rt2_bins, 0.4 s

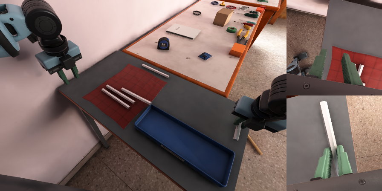R 476 -291 31, 22 -10 -97, -45 -90 -1, 13. L 533 326 110, 6 12 -99, 87 -50 -1, 31. Base. Head 8 50. Camera 213 11 441, 64 9 -77, 14 -99 0

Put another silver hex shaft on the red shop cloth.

0 132 182 155 128 128 182 238 128 128 128 128 128 128 183 128 128 128 128 128
